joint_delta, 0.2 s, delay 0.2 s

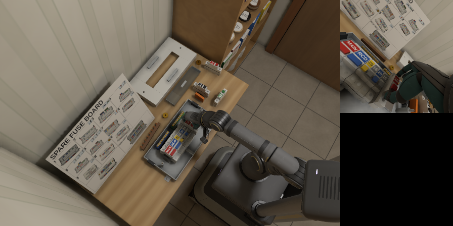R joints 32 -29 35 126 19 42 -4, 402 72 96, 0 0 -100, 100 -2 0, 26, tips 12 12 104, 13 64 105, 5 38 53. Torso joints 366. Base. Camera 249 482 1290, 19 -31 -93, -81 -58 3

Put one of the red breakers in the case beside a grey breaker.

R499508519532500455511485t501517497i502483497m500500500 B500500500
